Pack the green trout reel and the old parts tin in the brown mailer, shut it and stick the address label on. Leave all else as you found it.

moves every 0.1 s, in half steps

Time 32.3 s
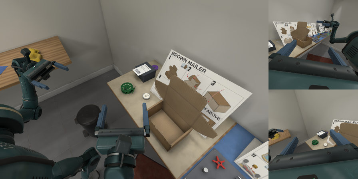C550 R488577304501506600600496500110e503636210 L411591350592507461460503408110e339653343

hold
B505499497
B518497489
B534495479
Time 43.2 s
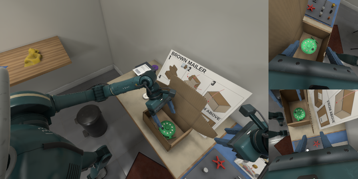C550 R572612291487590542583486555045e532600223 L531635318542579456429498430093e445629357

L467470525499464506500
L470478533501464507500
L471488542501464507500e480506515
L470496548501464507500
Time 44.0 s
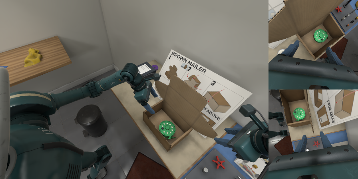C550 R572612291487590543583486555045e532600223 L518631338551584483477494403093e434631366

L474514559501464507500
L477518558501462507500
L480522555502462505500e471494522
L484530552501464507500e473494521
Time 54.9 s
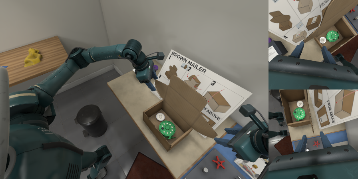C550 R572612291487590542583486555045e532600222 L520614356546589497471511405062e427588381

L501496527502538501500
L503496528504536502500
L503498528504536502500
L504500526502538501500
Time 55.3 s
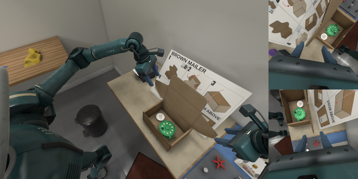C550 R572612291487590542583486555045e532600222 L520613361543590487449512415062e427589381

L504500526502538501500
L505498524504538500500
L507498525504538500500
L506498527502538501500
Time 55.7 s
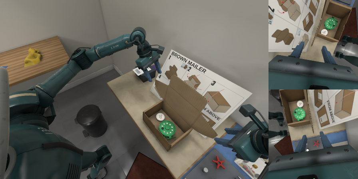C550 R572612291487590542583486555045e532600222 L522613368536590476424514436062e430589379

L505500524502536501500
L503500514503522499500
hold
L499500502
hold
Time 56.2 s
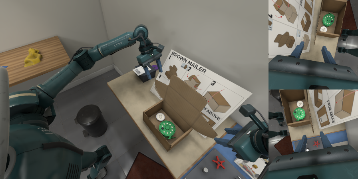C550 R572612291487590542583486555045e532600222 L522613370533590472416514447062e434588377

hold
L500500500
R498510505497500503481 L501510498498498504465
R493528516493500510500 L503530493494498508500
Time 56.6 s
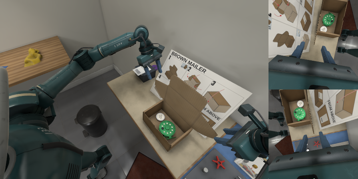C550 R572613292486590541583488555036e532600223 L522614370531591472417512446054e434588377

R490540524492498514500e496498524 L505544489493498512500
R489544526490498513500 L505546489492498514500
R491538520492500508500 L505540489493498510500
R490534518496500505500 L507534490
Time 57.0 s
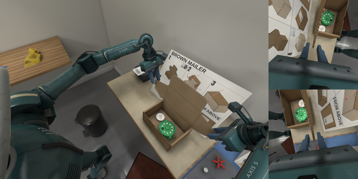C550 R570621297478591536583498556026e531600229 L523623368524591468417503445027e438592375

R493526510 L506524492499500502500
R498512505
R500502500
hold
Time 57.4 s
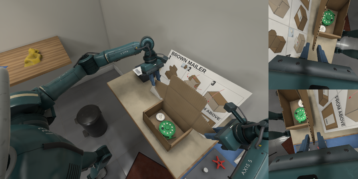C550 R569625298477591535583499556026e531601230 L524626367524591467417502445027e438593374

R500500500
R500500500502500501474 L500500500500500500474
hold
R500500500500500500500
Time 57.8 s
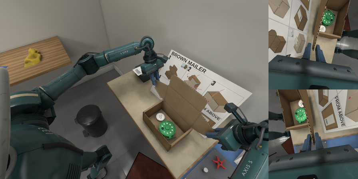C550 R569625298477591536583499556014e531602230 L524626367524591467417502445017e438593374

hold
hold
hold
R497498497499508502500 L495500496500490500500
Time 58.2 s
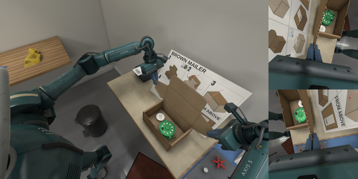C550 R569625298477591536583499555002e531602230 L524626367524591467417502444002e438593374

R488496493499524502500 L488502488497476503500
R482494490497536501500 L483504484497466503500
R481496489499538502500 L482502481498462504500
R479498493500538500500 L482502481499462502500
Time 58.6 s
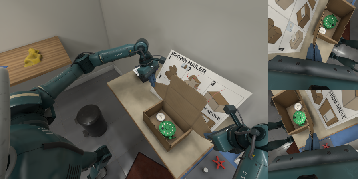C550 R565624296487591539595500532002e531606222 L520626363531591473434500425002e432595379

R476498494500538500500 L483502479499462502500
R478498495500538500500 L485502480499462502500
R477500497502538501500 L487502479501462503500
R477500499502538501500 L490502478501462503500
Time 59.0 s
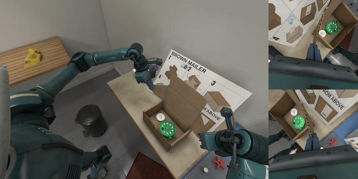C550 R560624295499591542600500504002e531610214 L517626359538591483458500409002e425595382

R478500501500538500500 L492504479501462503500
R477500503500538500500 L493504477499462502500
R476500505500538500500 L494504478499462502500
R478500506499538502500 L497504477501460503500
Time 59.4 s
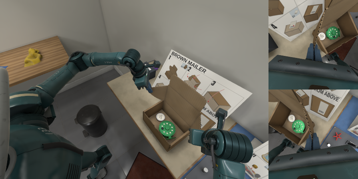C550 R555624296511591540597499475002e530612211 L516626354541591494485500401002e424594383

R479500508499538502500 L497504477500460504500e514484493
R480502511502538501500 L499504478501462503500
R480502511500538500500 L501504478501462503500
R480500511500538500500 L503504477499462502500
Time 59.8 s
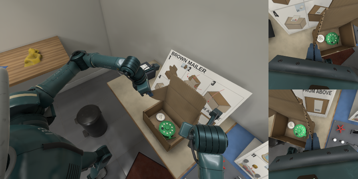C550 R551624298523591536585499448002e530612213 L515626348541591505513500401002e428591381

R479502513503538499500 L503506477500460500500
R479504513503538497500 L505508478503460499500
R481504514504536495500e500498520 L505508478503462497500
R481506514507536494500e501494512 L505512478503462493500
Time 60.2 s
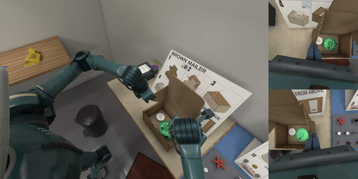C550 R547625300535589530567499426002e530612217 L516627343541589518540500408002e433590378

R479510513510536491500e501496513 L503514477505462489500
R479514508515530487500e501496498 L501520483509468484500
R481520503517520481500e500504480 L497524488514478478500
R485524495519510476500e497516468 L491530492518488475500
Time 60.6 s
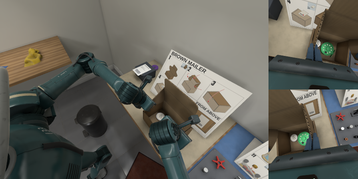C550 R542628302552579532552500414002e530612217 L516630338550580533556499417002e437591375

R487526490521500472500 L488532497519496471500
R488528488520496469500 L487534501522500470500
R490530489518494469500 L488534501523502473500
R493522490512494477500 L490528502517502481500
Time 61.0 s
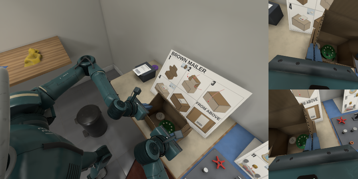C550 R540634300568559544554500416002e528618208 L513637337567561543554500416002e436596376

R496510494 L494514504508500492500
R497504497500498500500
L500506504
hold
R499502497499498502540
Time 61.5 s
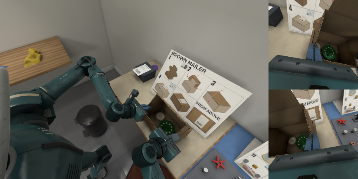C550 R540635299569557545554500416003e528620206 L513637337569558543553500415002e435597376

R497500497499498502540
R487500490498498505540
R468504477493500512540
R463502471486496516540
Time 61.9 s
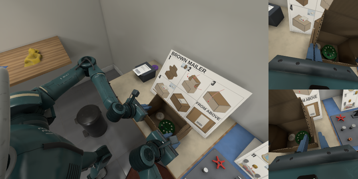C550 R535636296565562543555500417039e527620205 L513638337568559544554501416002e435598376

R468494469481490514540
R488482473478484506500
R510470478477476499500
R523464482476472494500
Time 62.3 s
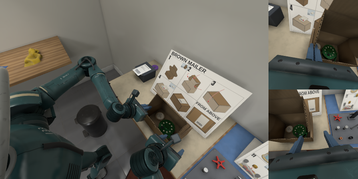C550 R534631290558571541567488427074e528614201 L513638337568559544554501416002e435598376

R525464483477472492500
R525462483479472493500
R526462485479470493500
R525464487477470492500
